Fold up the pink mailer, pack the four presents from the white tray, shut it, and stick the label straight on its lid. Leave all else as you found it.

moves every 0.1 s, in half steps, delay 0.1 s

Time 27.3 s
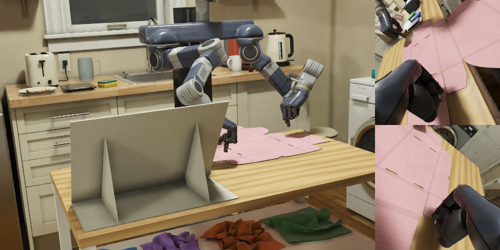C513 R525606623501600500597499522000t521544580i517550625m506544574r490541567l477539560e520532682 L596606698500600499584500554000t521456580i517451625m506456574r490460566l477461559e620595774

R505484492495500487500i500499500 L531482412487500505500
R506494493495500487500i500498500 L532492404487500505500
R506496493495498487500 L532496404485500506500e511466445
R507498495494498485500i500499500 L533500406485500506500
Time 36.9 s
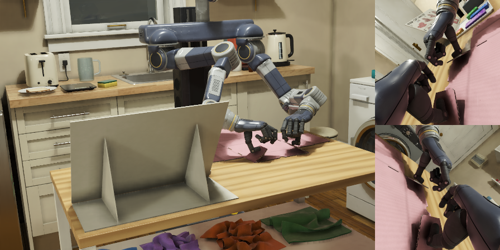C513 R561610630543589485590456498022t517521606i517573608m506544574r490541566l478539560e533537696 L583611638479589460564544564022t516479606i517427608m506456574r490460566l479461559e609595749

R462472489500480517500 L533470520511520485500
R438476483499478520500e475500467 L554476531513522484500
R423474488499478520500e472494466 L563472543511522485500
R418466497498482518500e475482473 L561466554511518485500
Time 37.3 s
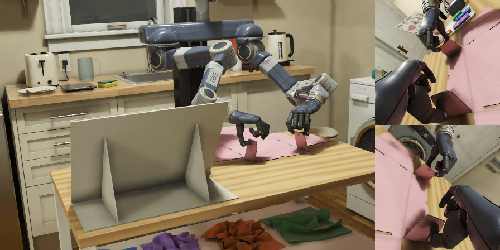C513 R549604627531595490594471515022t517521606i517573608m506544574r490541566l478539560e529535691 L594604645485595472578529555022t516479606i517427608m506456574r490460566l479461559e617585745

R414460511497486516500e481470484 L552460566510514488500
R416460527498490511500e492472496 L541460576507510489500
R425476552498494507500e505482509 L520474587504506494500
R438494573e516492520 L495494596
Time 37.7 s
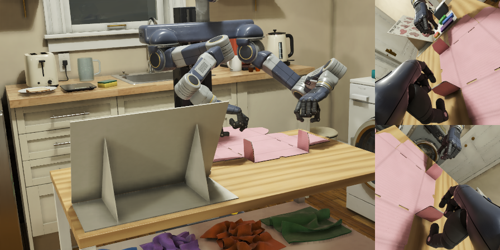C513 R532597631523597490595479522022t517521606i517573608m506544574r490541566l478539560e527530689 L603597659490597477584520550022t516479606i517427608m506456574r490460566l479461559e623582749

R446506584501498502500e520498525 L482506599502500499500
R449510587e515486522 L475510597
R452512589e506472515 L472512596
R452512589e496462508 L471512599
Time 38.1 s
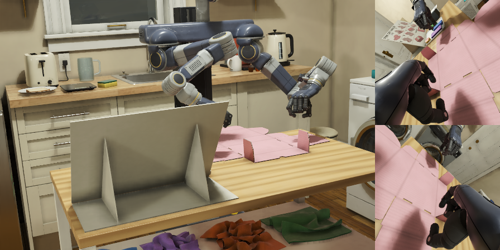C513 R521598648522597490595480523022t517521606i517573608m506544574r490541566l478539560e531527694 L599598680491597477584519550022t516479606i517427608m506456574r490460566l479461559e622591765

R451512591e498474505 L471512599
R453512586e496484501 L472510590
R473508553e498490501 L482504556
R490504519e497496499
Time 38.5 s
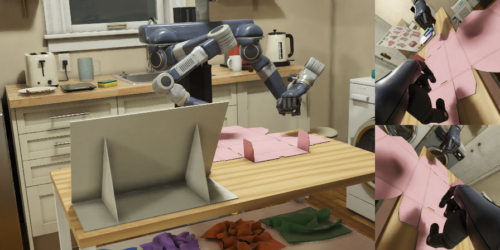C513 R511601666523597490595480523022t517521606i517573608m506544574r490541566l478539560e530521696 L594601700491597477584520550022t516479606i517427608m506456574r490460566l479461559e612601780

L496500501
hold
R498506501 L496506500
R503538503500500506500 L493538498502500495500
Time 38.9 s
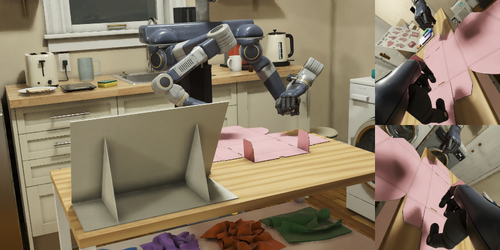C513 R511601667522597491595480523022t517521606i517573608m506544574r490541566l478539560e530520695 L594601700491597478584519550022t516479606i517427608m506456574r490460566l479461559e611602781

R507572502498502511500 L490572497505498490500
R509576501497502510500e511542500 L490574497505498492500e464520513
R505560502498500505500e502530495 L493558498
R501542502 L496542500501500497500
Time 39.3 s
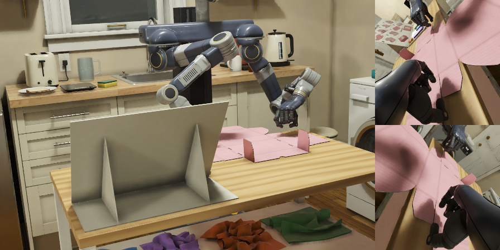C513 R512615667516598490596486523022t517521606i517573608m506544574r490541566l478539560e532528696 L592615700496598481585514551022t516479606i517427608m506456574r490460566l479461559e605606783

R501532504 L494532500
R508518505498502501500 L486516497
R519504510499502503500 L478504493501500497500
R526500512t500500501 L473500491
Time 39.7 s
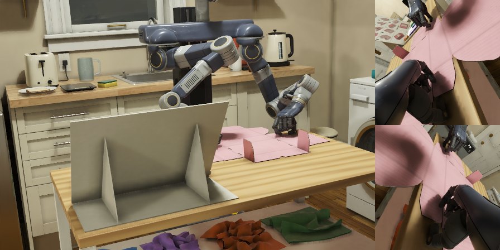C513 R513621667515598489597488522022t517521606i517573608m506544574r490541566l478539560e532532695 L591621699497598482585513551022t516479606i517427608m506456574r490460566l479461559e600608784

R523498511500500504500 L473498491502498495500
R518492508497502516500e531492555 L480492493508498486500
R517488504495502526500t500503499e540502577 L483486494513498478500
R515480505495502521500t501505497e533498571 L485480495514496480500t501495497
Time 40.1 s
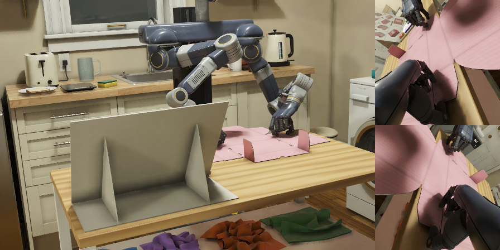C513 R516620669505599487598498521026t516517609i517573608m506544574r490541566l478539560e537530703 L588620698505599487585503553026t516483609i517427608m506456574r490460566l479461559e602607782

R511476507498502511500t501506496e520488548 L484476497507498489500t501494496
R512468508502500493500t502507495e498480505 L484468497496502506500t502493496
R514462510505496474500t502508495e482476470 L480460499485504523500t502493496
R522458513507494463500t502509495 L473458495482504530500t502492496
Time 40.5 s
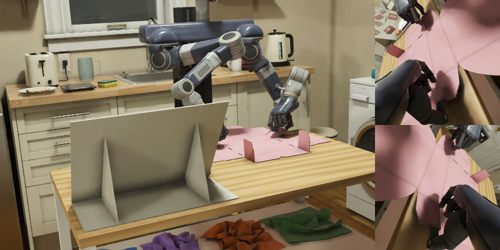C513 R518613669505599487598498521025t515518607i517573608m506544574r490541566l478539560e540527709 L587613697506599487585502553025t515482607i517427608m506456574r490460566l479461559e607604778

R532462516509496462500t503508496 L464462490482504530500
R545474517506498476500 L456476485489504521500t503493497
R554490518503498490500t504504499 L449492478495502510500
R554504518504502492500e509486529 L448504477496498508500t504498500
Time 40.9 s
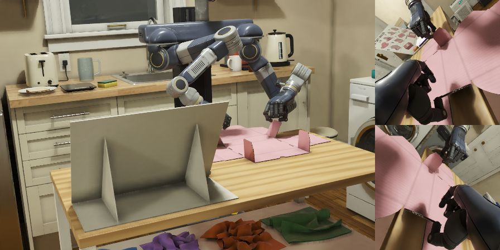C513 R525605672521597490596481523017t517526602i517573608m506544574r490541566l478539560e537523707 L580605694491597478584519550017t515474602i517427608m506456574r490460566l479461559e606605778

R549514518504508488500t502498502e504490518 L451514478495492508500t503502503
R540520515503514484500t501493504e500498504 L456520480492486514500t502506505
R535514513503518480500t499494504e499502496 L461514482487482518500t501506504
R530512512502522476500t499496503e502518495 L465512487485478518500t500504503
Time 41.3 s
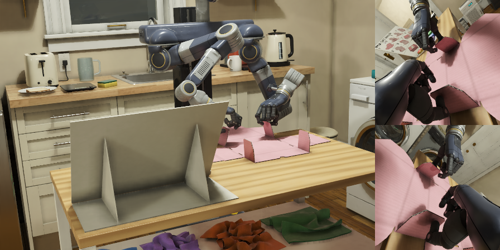C513 R535608675529595491595472516019t519524604i517573608m506544574r490541566l478539560e539521712 L570608689485595473579528555019t518475605i517427608m506456574r490460566l479461559e600608777

R528516511501524474500t498497503e507536497 L470516488484476519500t499504502
R524518508500524477500e510542505 L474518488485478516500
R519520506499520481500t499498501e512540508 L481518490486480514500
R515520505499514485500t499499500e509538507 L486520492489484511500t499501500
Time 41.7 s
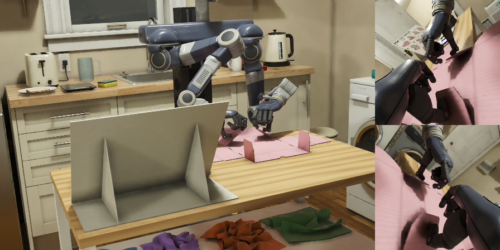C513 R542611677543589486590456499023t517521607i517573608m506544574r490541566l478539560e540527712 L564611686479589460564544563023t518480607i517427608m506456574r490460566l479461559e578614783

R510518505500510487500e504532500 L490518495492490507500t499500500
R505512502e502522499 L493512498
R500504500499502498500t500501500e499508498 L496504501500498500500
Lt500499500
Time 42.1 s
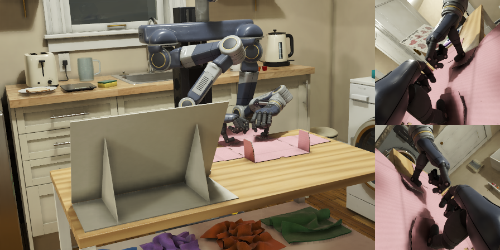C513 R544614677548586483587450494024t516520607i517573608m506544574r490541566l478539560e542533713 L563614685478586454558549565023t516480607i517427608m506456574r490460566l479461559e560615784

Rt501501499
Rt501501499 L498500501t500499499
R498498501t501501499 L500498500t500499499
R494486500500494506500e506500517 L503486503502506495500
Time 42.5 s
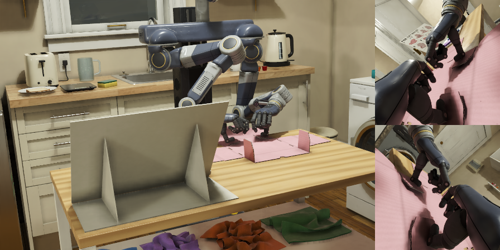C513 R544614677548586482587450494023t516521606i517573608m506544574r490541566l478539560e542533713 L563614685478586454558549565023t516480607i517427608m506456574r490460566l479461559e560615784

R489474500500488513500 L509472507507512491500t500499500
R487468499499486515500 L512468508511514489500e638492491
R482466496499484515500 L514468510511516489500e637482485
R460472489499480520500e496490491 L535472519511520485500e625470479
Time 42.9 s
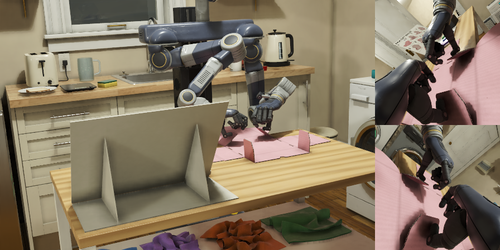C513 R541609677541590486591459502022t517521606i517573608m506544574r490541566l478539560e543531717 L565609686480590462566541563022t516479606i517427608m506456574r490460566l479461559e579614784

R436476477500476522500e489500466 L557476528513524482500e614460479
R426470462499478520500e484500451 L575470523513522484500
R428464450498482518500e470478438 L584462513511518485500
R429462441499486515500e453452426 L589460505510514488500
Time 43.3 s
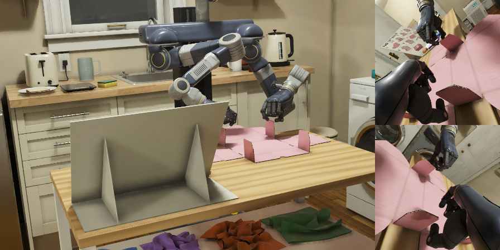C513 R526602669528596491595474518022t517521606i517573608m506544574r490541566l478539560e539528707 L581602691487596474581525553022t516479606i517427608m506456574r490460566l479461559e609603778

R429470435499488513500e441446422 L594468501507512491500
R424492434501488508500e435470418 L597492502507512495500
R420514436504488505500e426494412 L598516506506510498500
R419526437506490504500e423512416 L599528508506510500500
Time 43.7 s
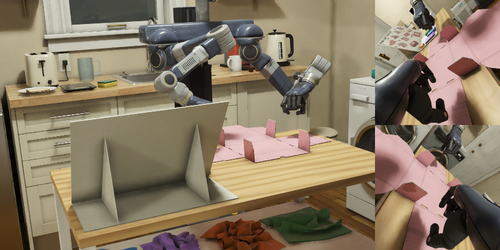C513 R512599656522597494595480526022t517521606i517573608m506544574r490541566l478539560e529521694 L600599692489597480586519548022t516479606i517427608m506456574r490460566l479461559e620595775

R425528443504492505500e431526430 L593526508506510500500
R453518466 L556516507504506500500
R484506491500498500500 L517506504
R499498503
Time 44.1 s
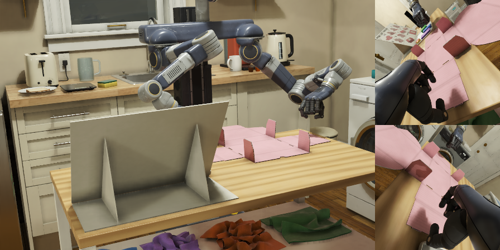C513 R499604646520598497594482530022t517521606i517573608m506544574r490541566l478539560e515525679 L616604693487598484588519543022t516479606i517427608m506456574r490460566l479461559e624589775

R501498502
R498504501 L498504501501500497500
R493534503498502505500 L504532505502500495500
R487562505497502510500 L508560510505500490500
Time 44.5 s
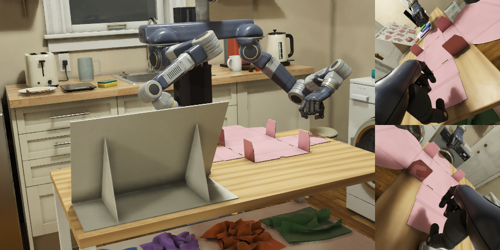C513 R499605646520598497594482531022t517521606i517573608m506544574r490541566l478539560e515525679 L616605694489598484588517543022t516479606i517427608m506456574r490460566l479461559e624589775

R489564504497500510500e500536494 L506564511
R493552503498500507500 L504554509502498495500
R495540504 L500540506
R500530504 L496528501501500497500
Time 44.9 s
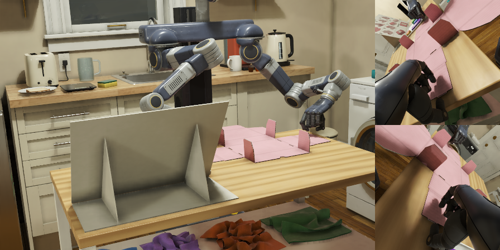C513 R497618647513599496595488530022t517521606i517573608m506544574r490541566l478539560e516532678 L618618696493599487589512545022t516479606i517427608m506456574r490460566l479461559e621594778

R509516507498500501500 L488514496
R519504510 L478504491501500497500
R523500511499500503500t500500501 L473500491
R523498511498502505500 L476498492500500496500
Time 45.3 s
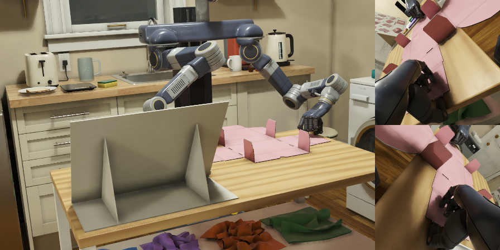C513 R500621648513599495595489530022t517521606i517573608m506544574r490541566l478539560e517535679 L615621694495599488589510545022t516479606i517427608m506456574r490460566l479461559e619595777

R518492508495502515500e533482530 L483490494507498485500t501500500
R515486507492502524500 L483484496512498476500
R512478504494502524500t500504498 L486476497511500477500t501496498
R510472505496500512500t499505497 L487472499506500487500t500495497e518478487
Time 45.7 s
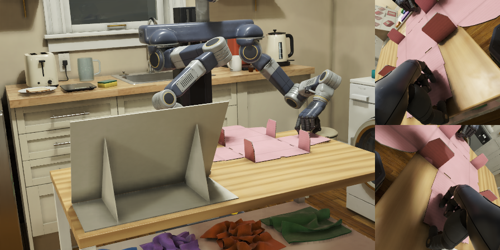C513 R502618649497599490596506528026t517517609i517573608m506544574r490541566l478539560e526531688 L613618694510599495589494546026t517483608i517427608m506456574r490460566l479461559e621593775

R511464507502498493500t499506496 L484464497496500508500t500494497
R514456508509498473500t500507496 L482456496488502524500t500494497
R523452511512498463500 L474452493484504532500t500493497
R533454513511496466500t501507497e474472482 L466454489484504532500t500493497
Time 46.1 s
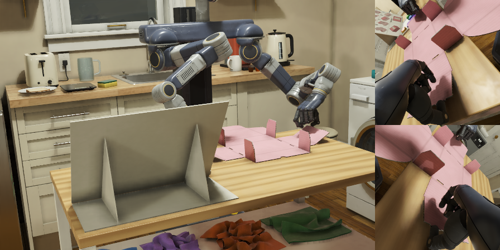C513 R504609650510599494595492529024t516519606i517573608m506544574r490541566l478539560e523526686 L610609693497599488589508545025t516481607i517427608m506456574r490460566l479461559e622592774

R548470518507496478500e498474505 L452470482491504521500t500493497
R557488521503498490500t501505499e517482523 L444488476497502510500t501494498
R562500524504500492500 L440502476498500507500
R556510519505500490500 L447510477497500510500t501499501
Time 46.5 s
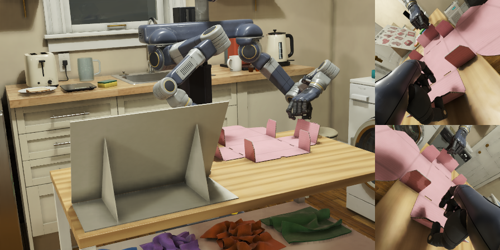C513 R513603654520598496594482530018t516525603i517573608m506544574r490541566l478539560e524521688 L601603689488598484588518543017t516474603i517427608m506456574r490460566l479461559e621592772

R542514516505498485500t501498503 L457512482494502513500t501503503
R522510509505498485500t500494504 L472510489494502513500t501507504
R476500494500500496500t500495503 L519498510497500503500t500505503
R430490477496502508500t500496502e472504470 L564488529504498492500t500504503e525478516
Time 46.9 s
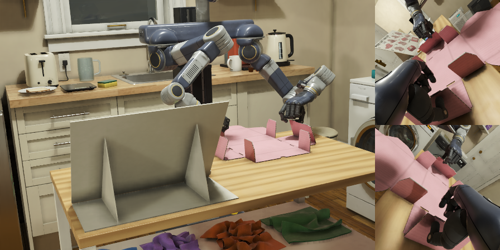C513 R521605656528596500591474530019t517524605i517573608m506544574r490541566l478539560e526522690 L594605686480596481587526542020t517476605i517427608m506456574r490460566l479461559e617596770

R415468472495500510500t500497502e465490468 L580466536505500490500e539462513
R425446471498500507500t500498501e462480472 L574448532504500494500e540456504
R443450468509496496500t499500500e445482461 L562450517503504507500t499500499
R459464464518490485500e423490448 L552464502504510522500
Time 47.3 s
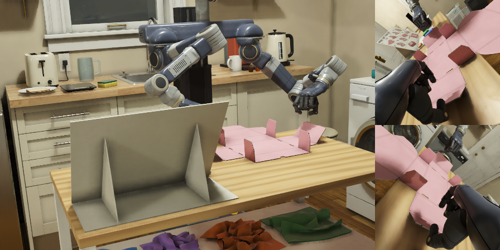C513 R504597649522597499593479530023t517520608i517573608m506544574r490541566l478539560e519520684 L611597693485597483588521543023t517480608i517427608m506456574r490460566l479461559e624590773

R471478464522488479500t500501499e415506444 L539476490503512531500
R483488466525490476500e411510450 L530484484502512533500
R489492470525490476500e395502454 L526490484502512533500e515466460
R490490474521490477500e388500463 L525490486500510530500e516460464
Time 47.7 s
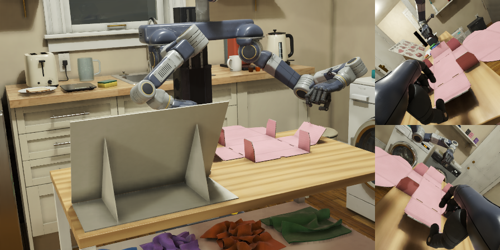C513 R500593642537591518585459532022t517521607i517573608m506544574r490541566l478539560e502520673 L619592690461591487584541535022t516479606i517427608m506456574r490460566l479461559e628583767

R491490482512494487500e424502479 L516492492500506517500e511472477
L504498499500502506500
L499500503
hold
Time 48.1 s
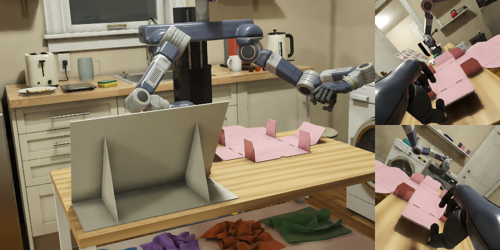C513 R499591639543586527580450532022t517521607i517573608m506544574r490541566l478539560e486519668 L621591689450586489580550532022t516479606i517427608m506456574r490460566l479461559e631577762

hold
hold
Rt500499501i500501502m500500501
Rt501495508i500508510m500501511r500500503l501499501
Rt502484516i501520517m499509532r500501526l502497513
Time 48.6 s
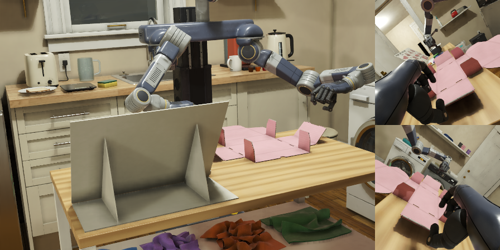C513 R499591639543586527581450532025t517520609i516575612m506543577r490541566l478539560e486519668 L621591689450586489580550532022t516479606i517427608m506456574r490460566l479461559e631578762

Rt500474515i503526513m498538546r497526551l499509538
Rt498474508i504519506m498559537r496559550l493542546
Rm499552517r497558528l491562529
Rt498493499i502505499m500525502r501534506l495553504
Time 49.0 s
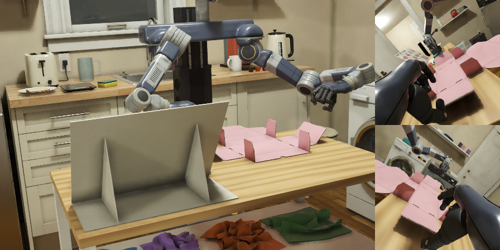C513 R499591639543586527581450532088t516492624i519602625m504589626r486579623l475562607e486519668 L621591689451586489580550532022t516479606i517427608m506456574r490460566l479461559e631578762

Rt499497499m500509499r501516498l499527493
Rr501509498l501510495
hold
hold
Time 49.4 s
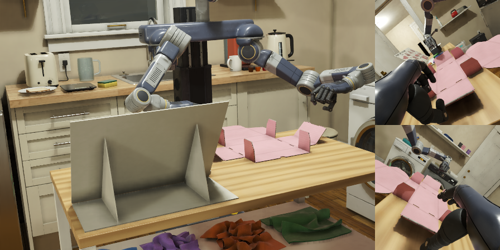C513 R499591639543586527581450532096t515488623i521603625m504606625r487605622l472602604e486519668 L621591689451586489580550532022t516479606i517427608m506456574r490460566l479461559e631578762

hold
Li500499501
Lt501503507i500494509m500500508r500501503
Lt501513515i501483516m498491529r500502518l502504509
Lt502525516i502473514m498464546r498482546l500495534
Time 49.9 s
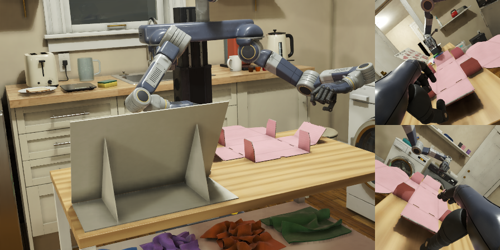C513 R499591639543586527581450532096t515488623i521603625m504606625r488606621l472604602e486519668 L621591689451586489580550532026t517481611i516423614m506457579r490461568l479461560e631578762

Lt499528509i504478507m498441540r495451552l496465547
Lt499518502m500455521r498438535l490437532
Lt498508500i503495500m501474503r500451509
Lt498504499m500488499r501477499l498469496
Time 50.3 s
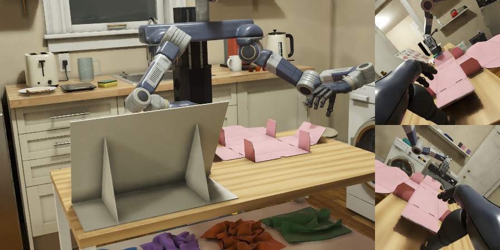C513 R499591639543586527581450532096t515488623i521603625m504606625r488606621l472604602e486519668 L621591689451586489580550532095t517510623i520397625m504403626r487409624l473417609e631578762

Lm500492499r500490498l501487495
Lr500496499
Li500498499l500497498
hold
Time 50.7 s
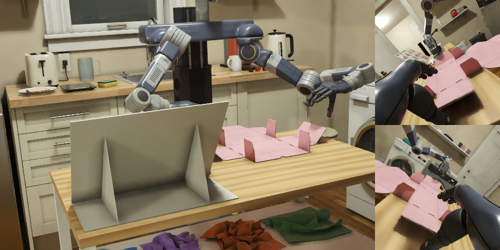C513 R499591639543586527581450532096t515488623i521603625m504606625r488606621l472604602e486519668 L621591689451586489580550532096t515513623i521397625m504394625r487393622l472396602e631578762

hold
hold
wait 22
R501526504503498490500t500512501i500494500m500493500r500493500l500495503 L501528502495500510500t500488502i500504500m500507500r500507500l500507503
R506552504505498485500t500517501i500489500m500487500r500487500l500491505e474554482 L499556503491500522500t500482502i500509500m500513500r500512500l500511505
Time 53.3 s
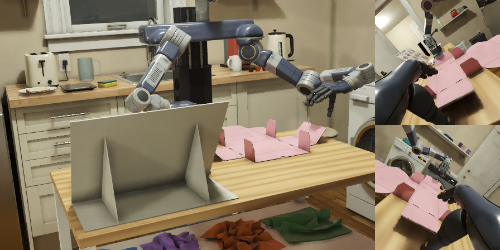C513 R499591639543586527581450532096t515488623i521603625m504606625r488606621l472604602e486519668 L621591689451586489580550532096t515513623i521398626m504394625r487393622l473398604e631578762

R512562504506500487500t500515501i500488500m500487500r500488500l500491505e481562484 L491566499491500522500m500513500r500512500l500512504
R520556507505502490500t500513500i500489500m500488500r500488500l500491504e498558490 L483560494493500515500t500489500i500505498m500513500r500512500l499513502
R528548513502500493500t500513500i500488500m500488500r500488500l500489503 L474550493495500508500t500489500i500507499m500512500r500512500l499510500
R531538514t500513500i500488500m500488500r500488500l500488501 L469538490t500487500i500511500m500512500r500512500l500507499
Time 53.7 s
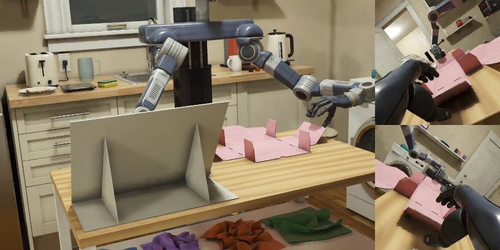C513 R502603640551581531575441530070t515506624i521590625m504591625r488592621l472593608e483531665 L620604688438577485572563529071t515495625i521408626m504408625r488407622l473415610e626583760

R519520510t500511500i500488500m500488500r500488500l500488500e518518502 L479520495500500500500t500489500i500512500m500512500r500512500l500501499
Rt500502500i500495500m500489500r500489500l500490500 L491506499t500492500i500512500m500511500r500511500l500504500
R499500503t500502500i500495500m500495500r500495500l500495500 Lt500498500i500505500m500505500r500505500
Rt500502500i500497500m500497500r500497500l500497500 Lt500497500i500505500m500503500r500504500
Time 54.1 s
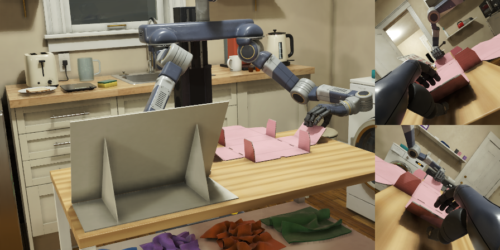C513 R507609642552580531574440531042t515519624i521576625m504576625r488576622l472578609e487535665 L615609686437576484571564529043t515481625i521422625m504424625r488423622l472422609e624586760

Lt501496499
Rt500508499i500495500m500497500 Lt501485497i500508499m500504499
Rt500501500i500499500m500499500 Lt500495499i500503499m500501500
R499496503 L501496502t500504500i500499500
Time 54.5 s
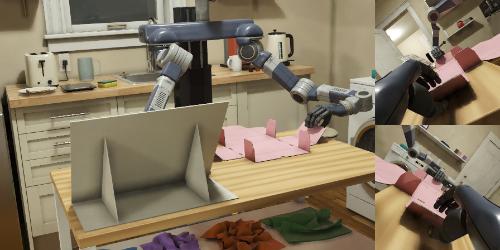C513 R507609642552580530574440531036t515522624i521572625m504573625r488574621l472575609e487535665 L615609686437576484571564529032t515475624i521428625m504427625r488427622l472425609e624586760

Li500497501
L499498503t500506501
Lt500502501
hold
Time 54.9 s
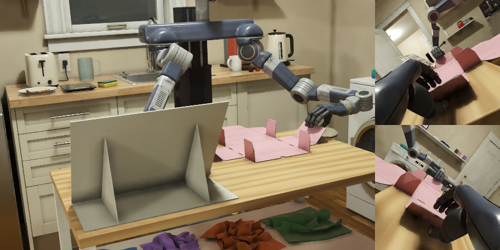C513 R507608642552580530574441530036t515521624i521572625m504572625r488573621l472575609e487535665 L616609686437576484571564529036t515479624i521427626m504428625r488427622l472425609e624586760

Rt500505500i500495500m500495500r500495500l500495500 Lt500495500i500506499m500504500r500505500l500504500
Li500506500
Ri500495500m500495500r500495500l500495500 Lt500495500i500506500m500504500r500505500l500505500
Rt500504500i500495500m500495500r500495500l500495500 Lt500496500i500505500m500504500r500505500l500505500
Rt500504500i500495500m500495500r500495500l500495500 Lt500496500i500506500m500504500r500505500l500505500
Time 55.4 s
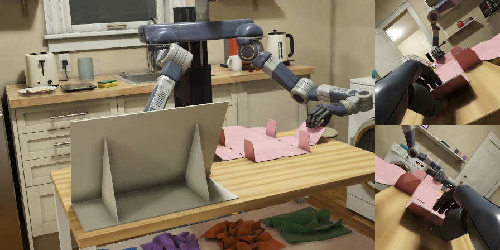C513 R507608642552580530574441531026t515526624i521567625m504567625r488568622l472570609e487535665 L616609686437576484571564529026t515474624i521434626m504432625r488432622l472430609e624586760

Rt500504500i500494500m500495500r500495500l500495500 Lt500496500i500506500m500504500r500505500l500506500
Rt500504500i500494500m500495500r500495500l501495500 Lt500496500i500505500m500504500r500505500l500506500
Rt500504500i500494500m500495500r500495500l501495500 Lt500496500i500506500m500504500r500505500l500506500
Rt500504500i500494500m500495500r500495500l500495500 Lt500496500i500506500m500505500r500505500l501506500
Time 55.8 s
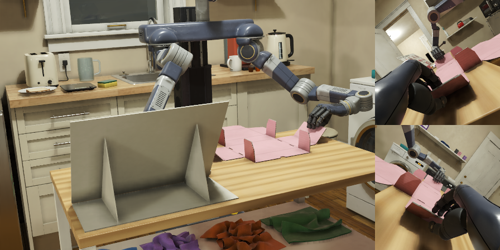C513 R507608642552580530574441531016t515530624i521560626m504561625r488562622l472564609e487535665 L616609686437576484571564529017t515470624i521440626m504437625r488438622l472436610e624586760

Rt500504500i500494500m500495500r500495500l500495500 Lt500496500i500506500m500505500r500505500l501506500
Rt500504500i500494500m500495500r500495500l500495500 Lt500495500i500506499m500505500r500505500l500506500
Rt500505500m500495500r500495500l500495500 Lt500495500m500505500r500506500l500505500
Rt500505500m500495500r500495500l500495500 Lt500495500i500503500m500505500r500505500
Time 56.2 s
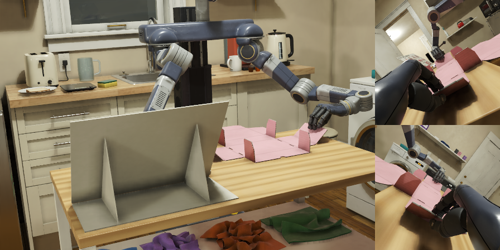C513 R507608642552580530574441531004t515535624i521553626m504555625r488556622l472557609e487535665 L616609686437576484571564529005t515465624i521447626m504443625r488444622l472444610e624586760

Rt500507498i500494498m500498499r500493500l500494500 Lt499500500i500501500m500505500
Rt502523489i499485493m500495496r500494500l500495500 Lt500491497i500505498m500501499r500504500l500504500
Rt505538479i498477489m501491494r501494497 Lt503474489i499514493m500504497r501504498
Rt506542474i498476487m501490494r501492496 Lt506459477i498519489m500508494r501506497
